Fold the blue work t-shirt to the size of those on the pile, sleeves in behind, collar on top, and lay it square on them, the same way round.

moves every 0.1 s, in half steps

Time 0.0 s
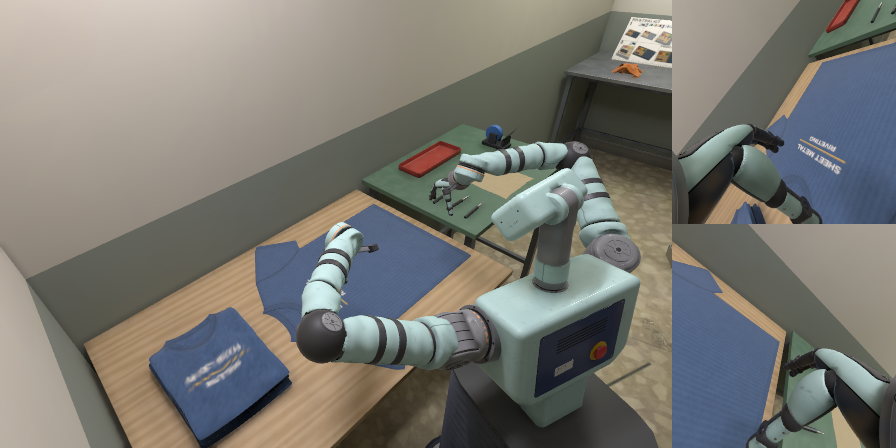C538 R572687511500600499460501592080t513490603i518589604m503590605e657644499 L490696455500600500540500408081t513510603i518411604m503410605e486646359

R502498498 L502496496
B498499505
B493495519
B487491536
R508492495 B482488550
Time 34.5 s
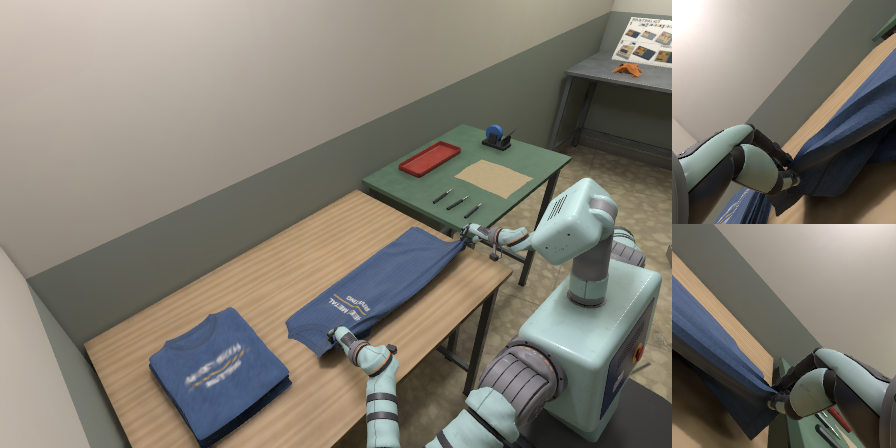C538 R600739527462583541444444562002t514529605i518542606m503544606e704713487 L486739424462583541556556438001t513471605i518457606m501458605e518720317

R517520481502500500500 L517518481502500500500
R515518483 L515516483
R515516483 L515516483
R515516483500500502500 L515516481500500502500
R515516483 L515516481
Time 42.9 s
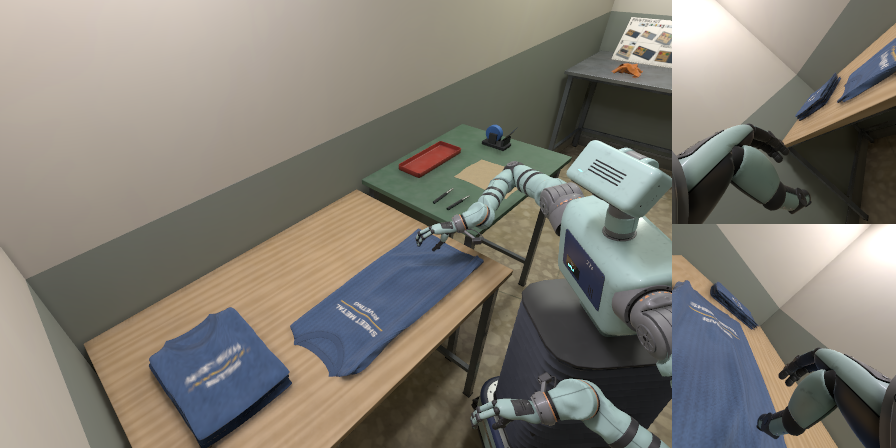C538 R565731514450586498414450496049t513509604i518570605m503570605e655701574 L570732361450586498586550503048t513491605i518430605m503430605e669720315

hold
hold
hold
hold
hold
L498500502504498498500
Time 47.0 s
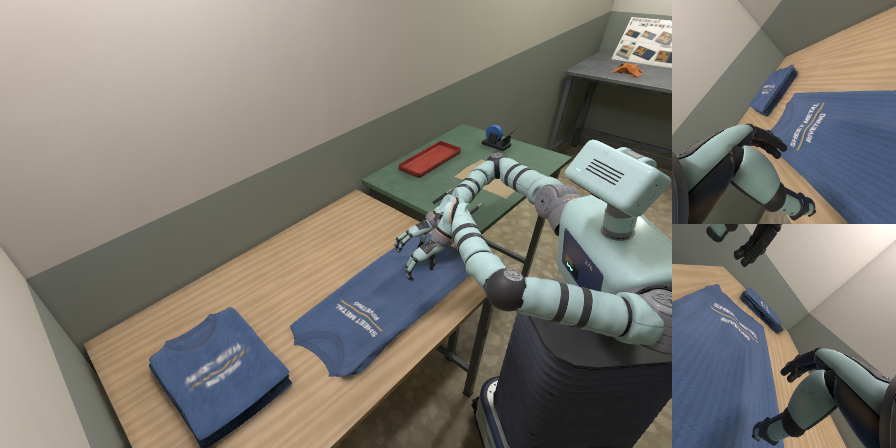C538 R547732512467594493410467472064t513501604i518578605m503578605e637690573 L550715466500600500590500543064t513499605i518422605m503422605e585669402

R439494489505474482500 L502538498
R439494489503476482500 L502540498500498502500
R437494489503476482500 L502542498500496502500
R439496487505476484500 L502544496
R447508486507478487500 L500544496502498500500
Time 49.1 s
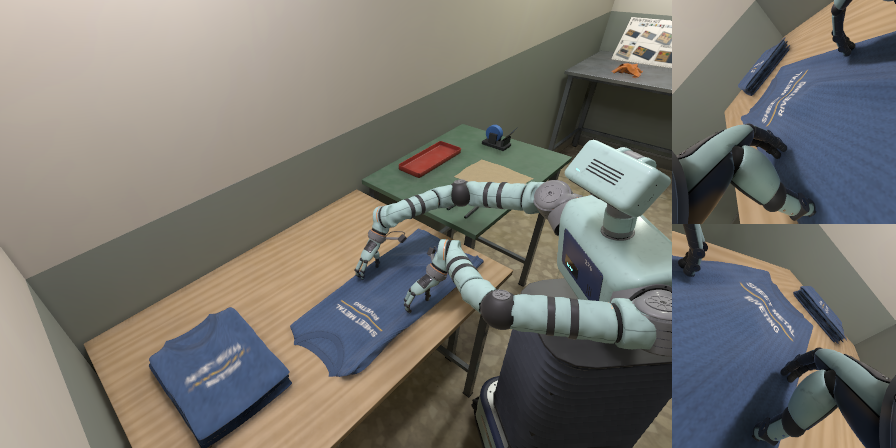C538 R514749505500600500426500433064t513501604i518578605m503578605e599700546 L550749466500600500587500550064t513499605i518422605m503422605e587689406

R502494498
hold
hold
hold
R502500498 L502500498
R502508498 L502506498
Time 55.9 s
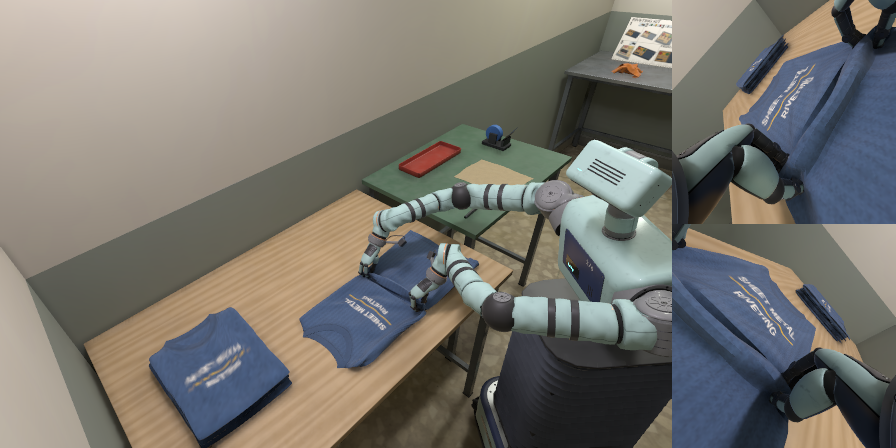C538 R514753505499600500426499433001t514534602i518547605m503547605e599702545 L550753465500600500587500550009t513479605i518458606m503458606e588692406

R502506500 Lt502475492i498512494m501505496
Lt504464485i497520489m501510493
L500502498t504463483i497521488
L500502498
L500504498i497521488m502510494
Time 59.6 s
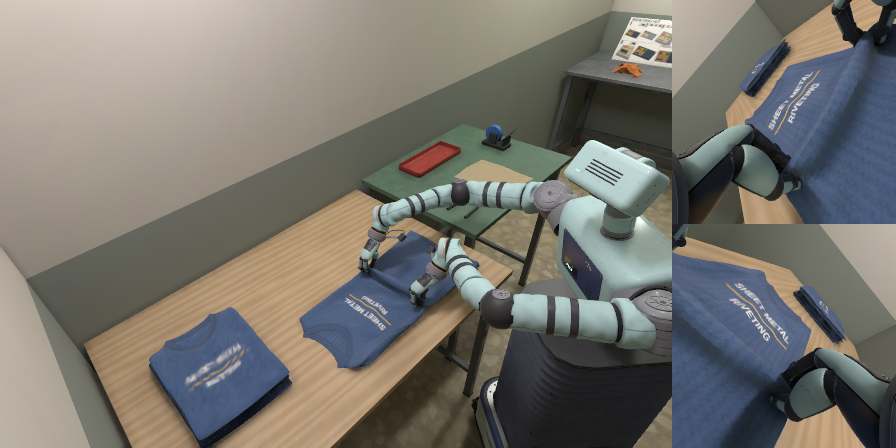C538 R514746505500600500426500433000t514534602i518547605m503547605e599698547 L550746465500600500587500549003t512475605i518460605m503459605e586687405

R500450494 L500450496500502500500
R500450496t502526486i498479490 L500452496500504500500
R500450498 L500450496500504500500
R500448496 L502450496500504500500
R500450494m502489494 L502450494
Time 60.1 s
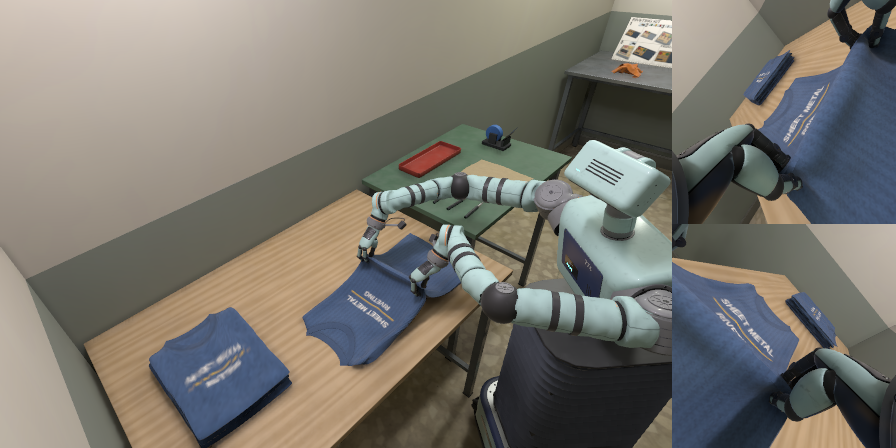C538 R513733505500600500426500433000t514534603i518547605m502547605e598692547 L549733465500600500589500546003t512475605i518460605m503459605e585679403

R500450494i498479489 L500450494500502500500
R500448494500502500500m501488494 L498450494498504500500
R500448494498502502500t502527485 L499448492498506500500
R501448492 L499448492498504502500
R499450492498500502500 L499448492498504502500
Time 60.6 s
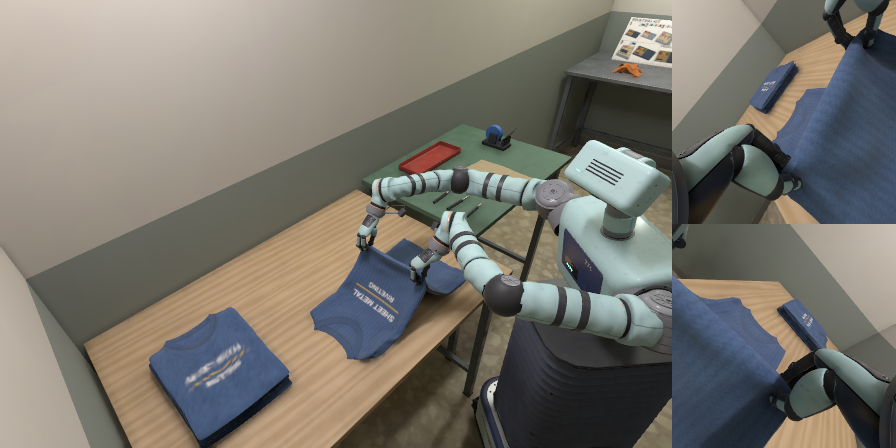C538 R513720503500600499425499433000t515534603i519547605m504547605e596686547 L548719463499600498590501543003t512475605i518460605m503459605e585670401

R499448492 L499450490498504502500
R499448492500502502500 L497450490498504502500
R499448492498502504500 L497448490500504502500
R501448492 L499448492500504502500
R501448492 L499448492498504502500e502484496
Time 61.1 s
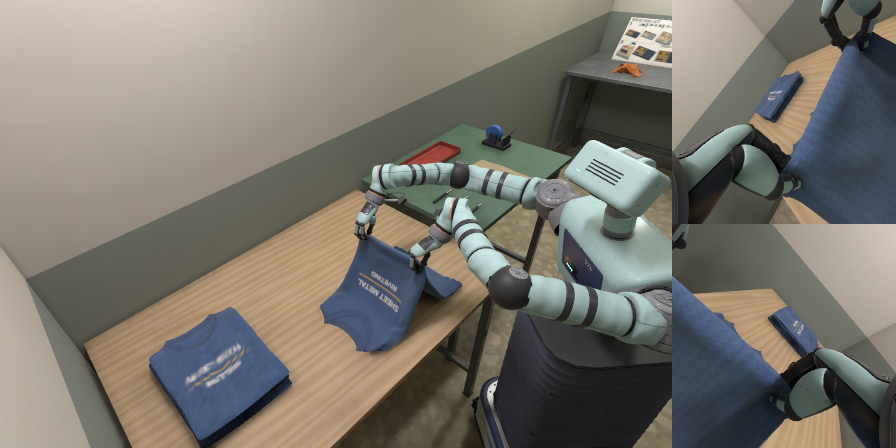C538 R512706502498600497425497434000t515534603i519547605m504547605e595680546 L547706461497600497592503539003t513475605i518459605m503459606e585662398

R499450492500502502500 L499452492498504502500
R500468494 L500470494498504502500
L502488496
hold
R502496498
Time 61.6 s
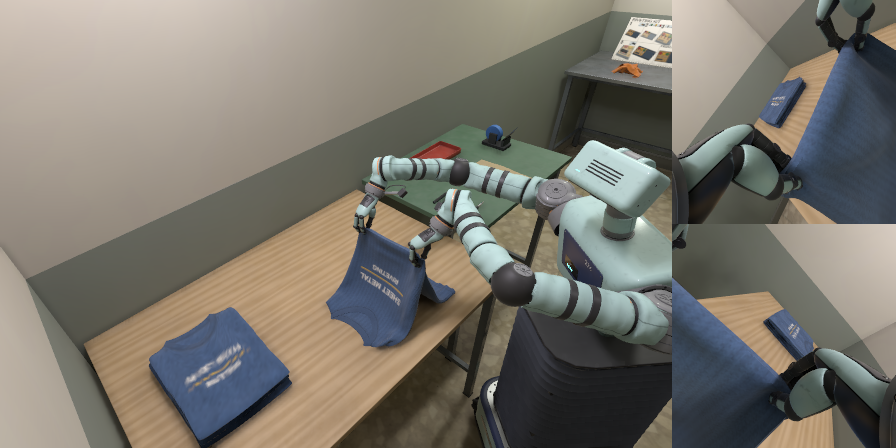C538 R511700501497600497424496435000t515534603i519547605m504547605e594677545 L546699460496600496593505537003t513475605i518459605m503459606e586659398

hold
hold
hold
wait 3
R504470494498500504500 L501472492500502502500
R507444490496502506500 L501446486500504504500
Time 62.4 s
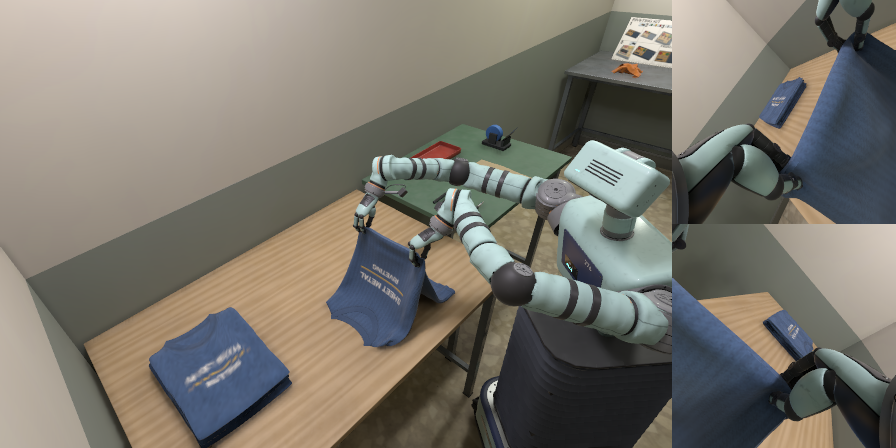C538 R511697500496600496424494435000t515534603i519547605m504547605e594676545 L546697460496600496593505536003t513475605i518459605m503459606e586658397

R509436491496504506500 L503440484500504504500
R509440491496504504500e498472494 L501444484498506504500
R507446492498504504500 L497444486498506504500
R505446492498506504500 L497446486496506504500
R505448492496508506500 L497448484496508506500e501494492
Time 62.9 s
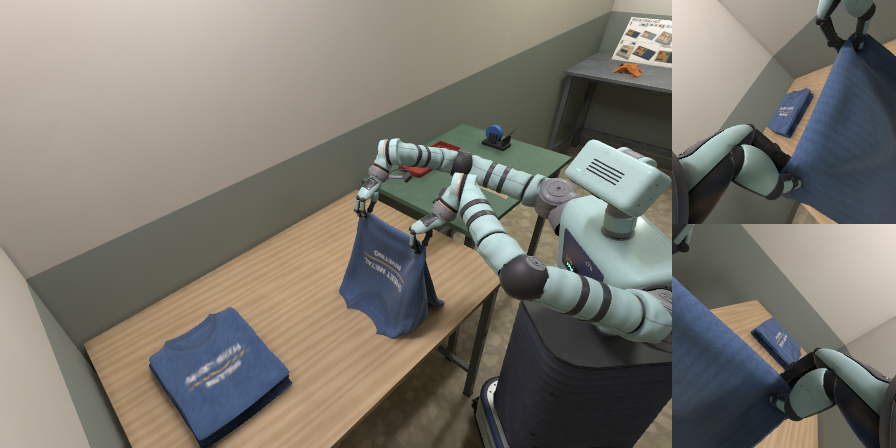C538 R512682498492599493422489438000t515534603i519547605m504547605e595669544 L545682456492599494595510531003t513474605i518459605m503459606e588650394

R507450490495510508500 L495452482495510508500e499496488
R509452491495510508500 L494454479495510508500e501494486
R511452491495510508500 L494452477495510508500
R511452491493510508500 L494452479495510508500
R509454491493510508500 L492454479495510508500
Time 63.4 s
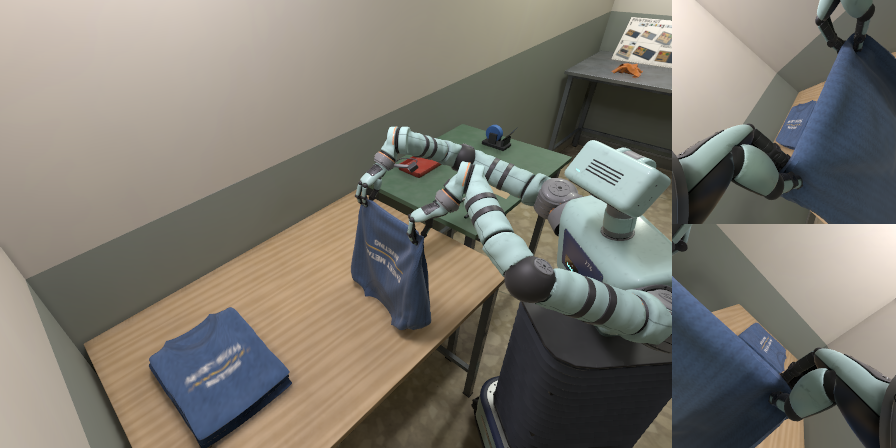C538 R513669496484598489417481447000t515534603i519547605m504547605e596664545 L542669451484598491596517521003t513474605i518459605m503459606e589647389

R509462487495512510500 L490464475495510510500
R512472481495514510500 L488474469495510512500
R514478479495516510500 L487478465495510512500
R514478479493516512500 L485478465495510512500
R512476479495516512500 L486478469497510514500
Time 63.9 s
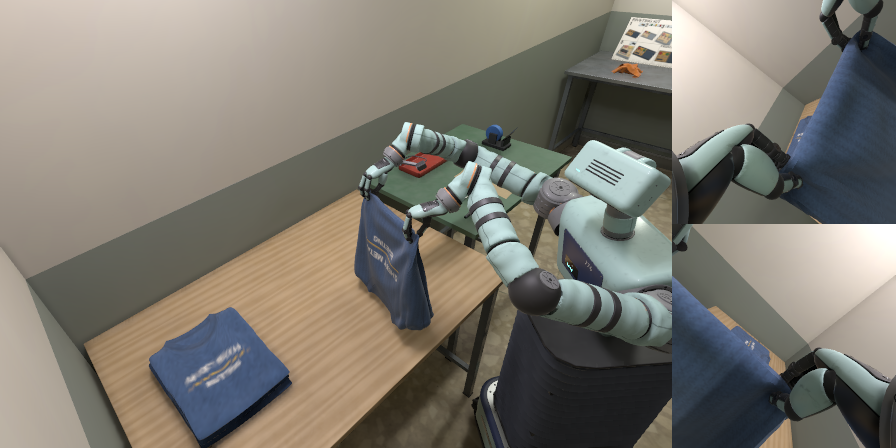C538 R515662492473595487413470460000t515534603i519547605m504547605e599662547 L537662443474596488595528511003t514474605i518458605m503459606e588648381

R512476481495516512500 L486478469497508514500
R514478481495516512500 L487478467497508512500
R514478479495516512500 L484478469499510512500e494526469
R514476477497516512500 L484478469499510514500
R514476475497516512500 L484480469499510512500
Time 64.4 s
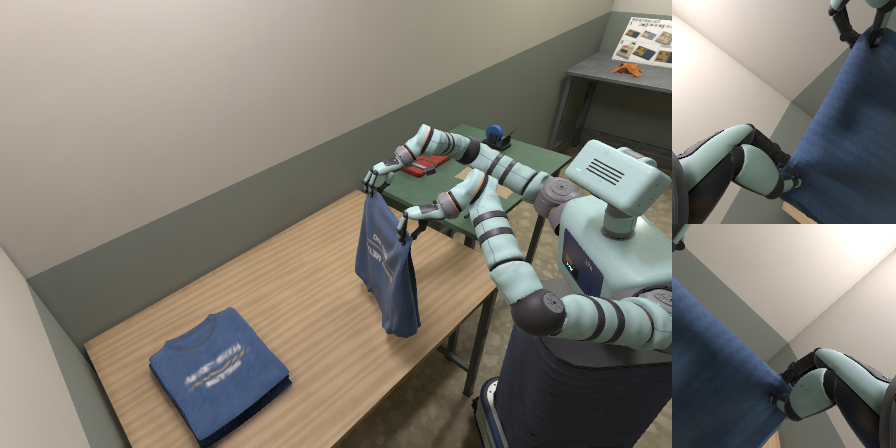C538 R518657488462592488412460474000t514534603i519547605m504547606e600659547 L532657436462592489592538502003t514474605i518458606m503458606e587653372

R514478475497516512500 L486478469499510512500
R512478475499516512500 L486478469501510514500
R512478477499516512500 L484478471501510514500
R514478477497514512500 L484478471501510512500
R512484479499512510500 L490484477501508510500
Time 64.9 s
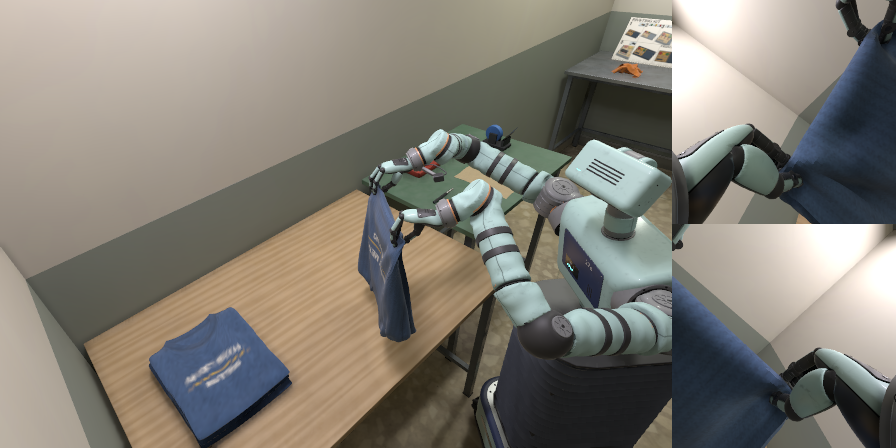C538 R520651481449586493415449490000t514534603i519547605m504547606e598656544 L526651427450586494586550493003t514473605i518458606m503458606e588657363

R509488483499510508500 L493490483501506508500
R507490487500508506500 L493492485502506506500
R507490487500506506500 L493490485502506506500
R507490487500506506500 L493492485501504508500
R507492487502508506500 L495492486501504508500
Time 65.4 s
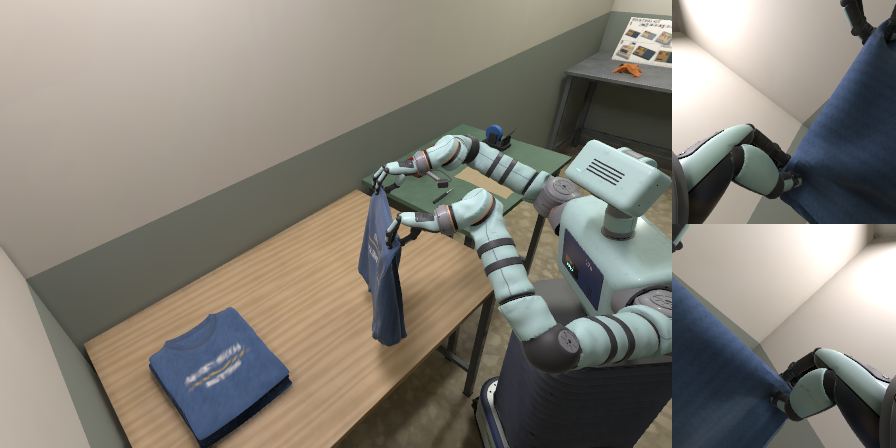C538 R521649477444583497418444497000t514534603i519547605m504547606e596654541 L523649423444583498582556489003t514473605i518458606m503458606e589659358

R507494490 L499492490
R504496496500502502500
R504496500
hold
hold
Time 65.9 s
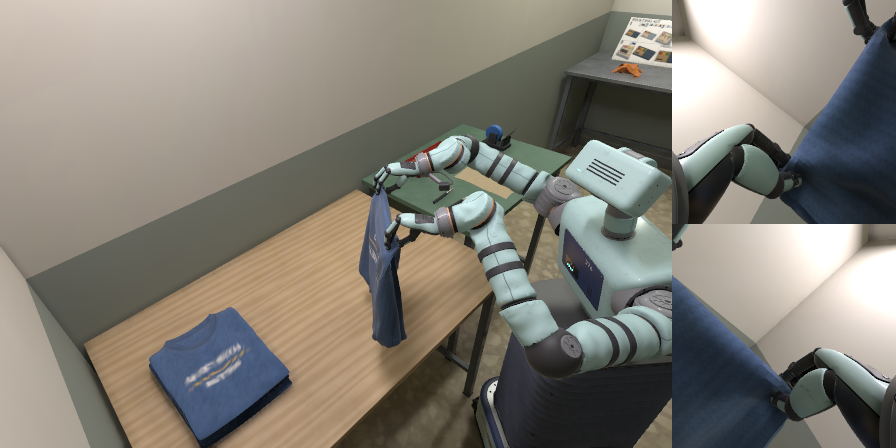C538 R522649476442582499418442499000t514534603i519547605m504547606e596654540 L523649422442582499581557488003t514473605i518457606m503458606e589660357

hold
hold
hold
hold
hold
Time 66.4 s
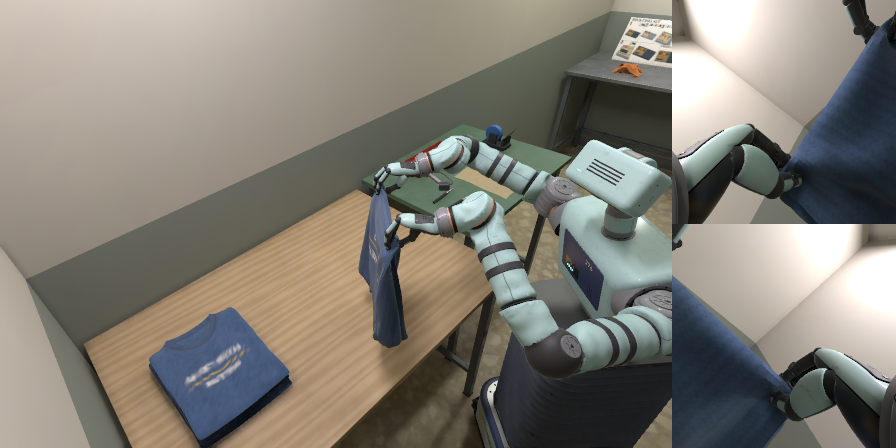C538 R522648476442582499418442499000t514534603i519547605m504547606e596654540 L523649422442582499581557488003t514473605i518457606m503458606e589660357

hold
hold
hold
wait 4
B501502497
B503507489
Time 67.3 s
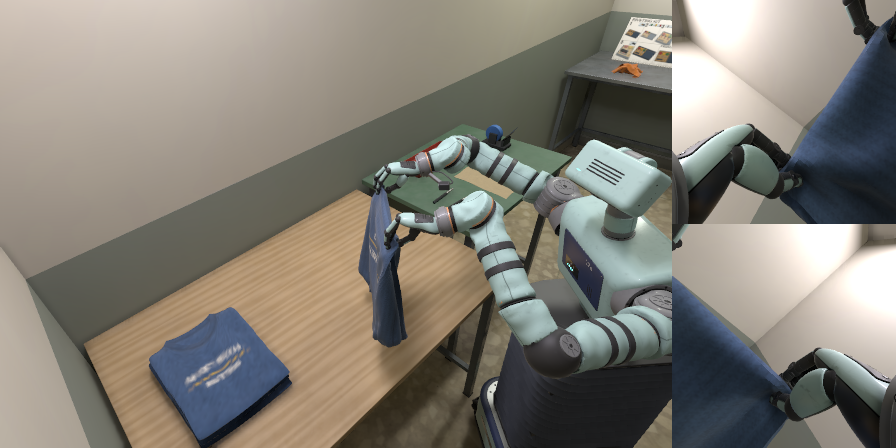C538 R522648476442582499418442499000t514534603i519547605m504547606e596654540 L523649423442582499581557488003t514473605i518457606m503458606e588660357

B506515479
B510522469
B514528459
B516535451
B519540443
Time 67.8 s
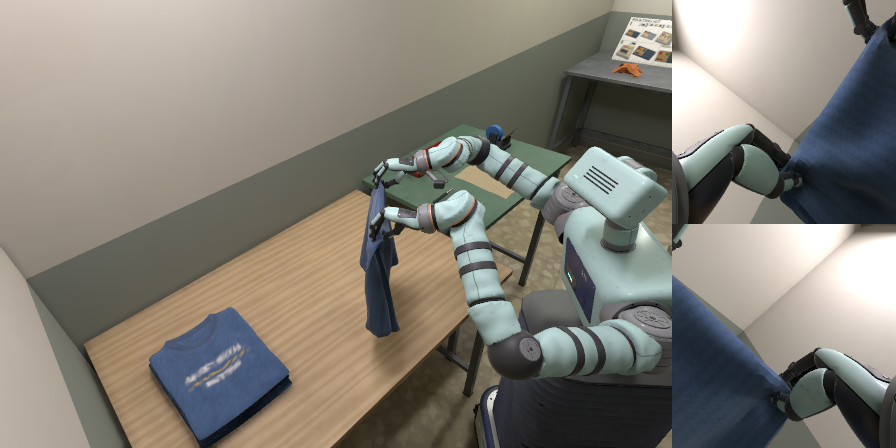C538 R522649485443582508419442512000t514534603i519546605m504547606e603654537 L514649431443582508578557475003t515473605i518457606m503459606e572660356

B522544436
B524548430
B525550426
B526552424
B527553424
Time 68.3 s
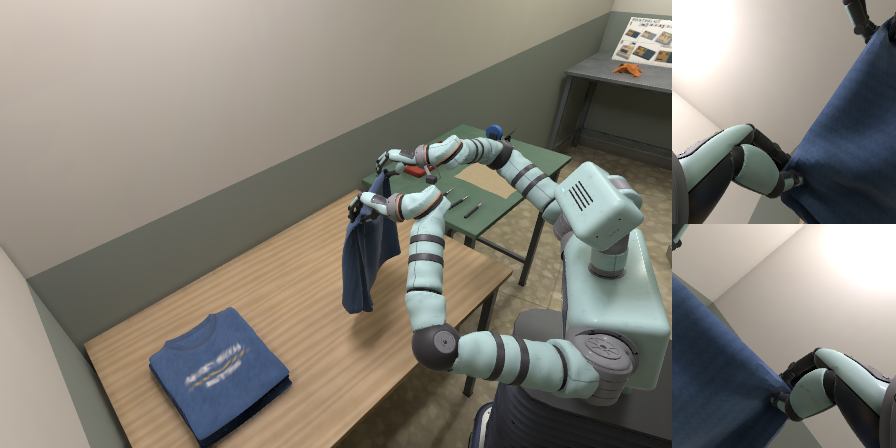C538 R525648500447582524426442534000t513534603i519546605m504547606e618654527 L503649451447582523568557455002t516473605i518457606m503459606e538660362

B527553424
B526551425
B524549428
B523546433
B521542439
